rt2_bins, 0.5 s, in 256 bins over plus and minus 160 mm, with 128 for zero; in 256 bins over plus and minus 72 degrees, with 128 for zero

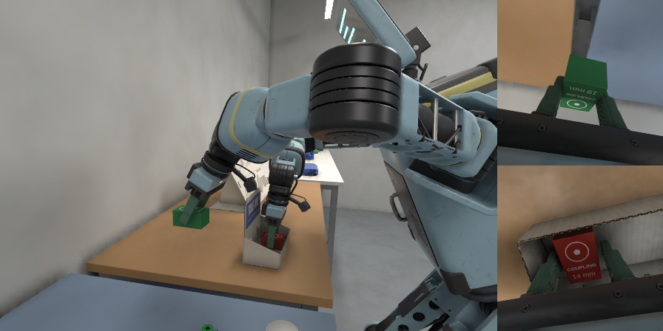R 443 18 24, 10 0 -100, 0 100 0, 57. L 584 290 180, 47 0 -88, 1 100 0, 43. Base. Camera 293 860 407, 26 -95 -17, -96 -27 2

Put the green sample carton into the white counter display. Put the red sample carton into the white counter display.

0 123 128 158 128 128 128 125 128 128 128 128 128 128 165 128 128 128
